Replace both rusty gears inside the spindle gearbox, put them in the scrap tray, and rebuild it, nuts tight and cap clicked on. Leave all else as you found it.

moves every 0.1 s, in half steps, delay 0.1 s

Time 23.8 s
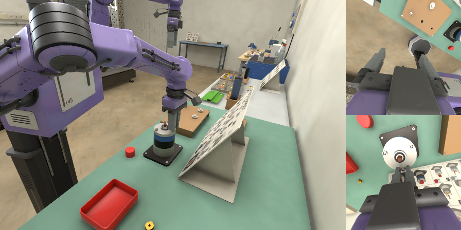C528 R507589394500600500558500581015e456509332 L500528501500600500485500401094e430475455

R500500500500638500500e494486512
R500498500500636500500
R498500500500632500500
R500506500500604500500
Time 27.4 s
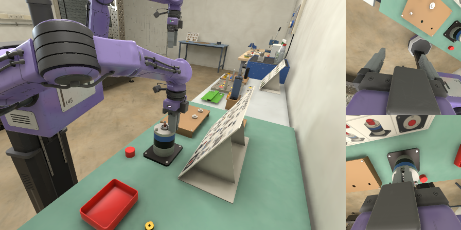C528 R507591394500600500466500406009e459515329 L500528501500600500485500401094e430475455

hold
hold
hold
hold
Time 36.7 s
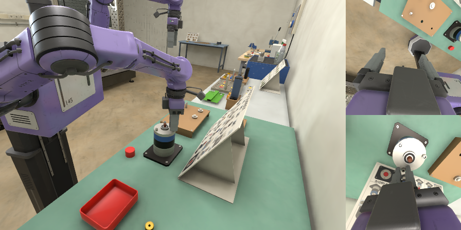C528 R507589394500600500496500600015e457511331 L500528501500600500485500401094e430475455

R500498500500640500500e496488510
R500498500500642500500
R500500500500642500500
R498500500500642502500
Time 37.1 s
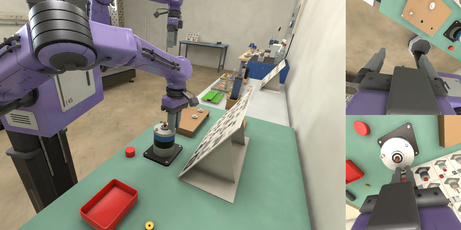C528 R507589394500600500572500570015e456509332 L500528501500600500485500401094e430475455

R500500500500640500500
R500500498500642500500e494484514
R500502498500634500500
R498508500500618500500
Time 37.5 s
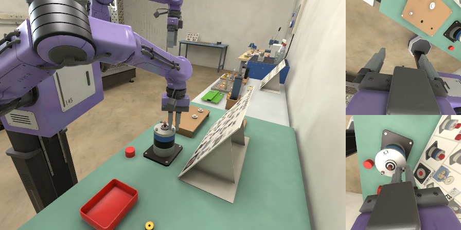C528 R507589394500600500600500494015e455507334 L500528501500600500485500401094e430475455

R500508500500588500500
R500508500500550500500
R500504500500522500485
hold
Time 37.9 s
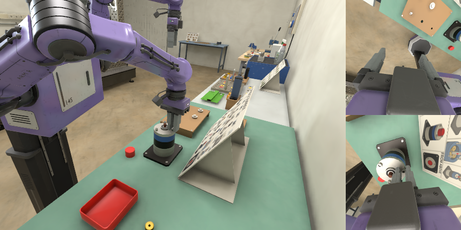C528 R507590394500600500585500448015e455506335 L500528501500600500485500401094e430475455

hold
hold
R500500500502472500500
R500500500500426500500
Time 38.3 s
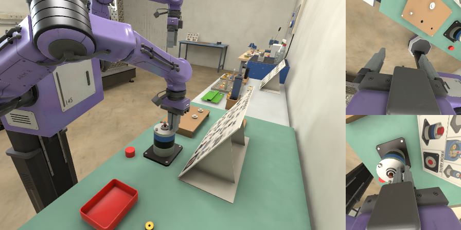C528 R507591394500600500585500447009e455506336 L500528501500600500485500401094e430475455

R500500500500384500500
R500500500500362500500
R500500500500356500500
R500500500500354500500
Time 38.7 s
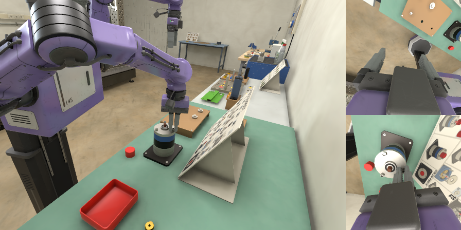C528 R507590394500600500600500510009e456508334 L500528501500600500485500401094e430475455

R500500500500352500500e502508494
R500500500500352500500
R500500500500352500500
R500500500500352500500
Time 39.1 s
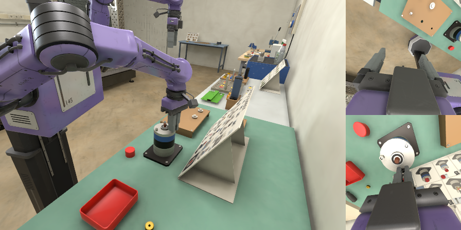C528 R507590394500600500556500583009e457509332 L500528501500600500485500401094e430475455

R500500500500352500500
R500500500500354500500
R500500500500354500500
R500500500502352500500
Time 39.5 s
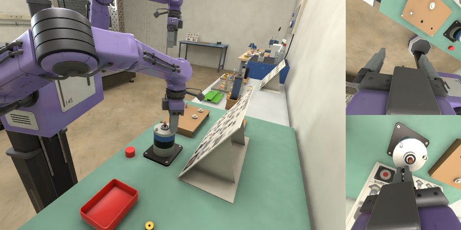C528 R507590394500600500473500596009e457511331 L500528501500600500485500401094e430475455

R500500500502352500500e502504496
R500500502500352500500
R500500502500352500500
R500500502500352500500
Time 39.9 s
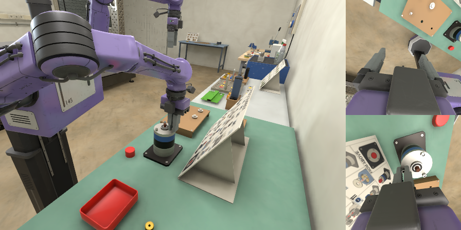C528 R507590394500600500409500541009e458512330 L500528501500600500485500401094e430475455

R500500502500354500500
R500500502500354500500
R500500502500352500500
R500500502500352502500
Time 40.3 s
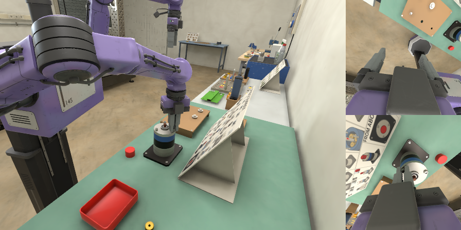C528 R507590394500600500410500457009e458513329 L500528501500600500485500401094e430475455

R500500502500352502500
R498500502500352500500
R498500500502378500500
R498500500500426500500
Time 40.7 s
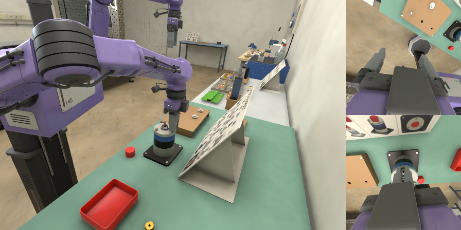C528 R508590394500600500475500403009e459515329 L500528501500600500485500401094e430475455

R498500500500468500500
hold
hold
hold
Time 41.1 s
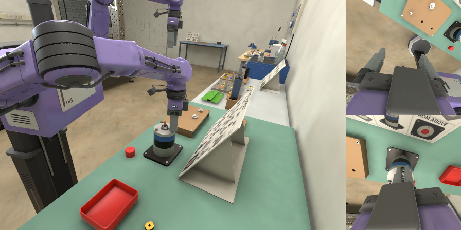C528 R508590394500600500497500400009e459515328 L500528501500600500485500401094e430475455

R498500500500500500510
R498500500500500500506
R500498500500508500500
R502496500500540500500e498492504
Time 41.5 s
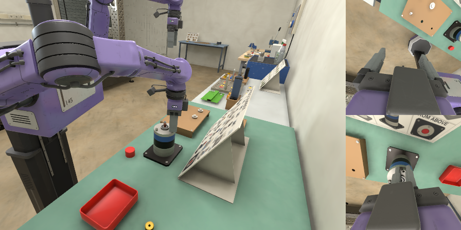C528 R507590394500600500497500400015e459515328 L500528501500600500485500401094e430475455

R502492500500578500500
R500492500500612500500
R500494500500630500500
R500498500500638500500
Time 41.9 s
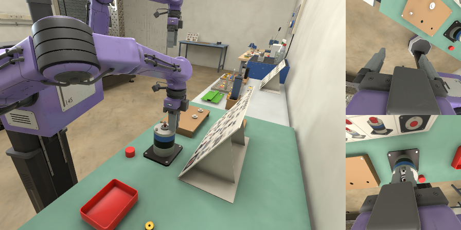C528 R507589394500600500453500412015e458514329 L500528501500600500485500401094e430475455

R500500500502640500500e498494504
R500500500502640500500
R498500500500640500500
R498500500500642500500
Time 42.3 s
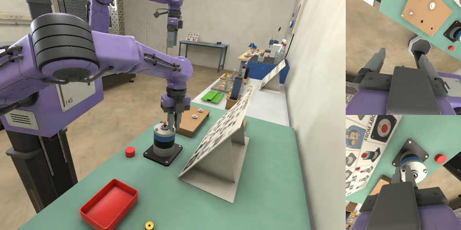C528 R508589394500600500406500465015e458513329 L500528501500600500485500401094e430475455

R498500500500642500500
R500500500500642500500
R500500500500642500500
R500500500500642500500e496488508
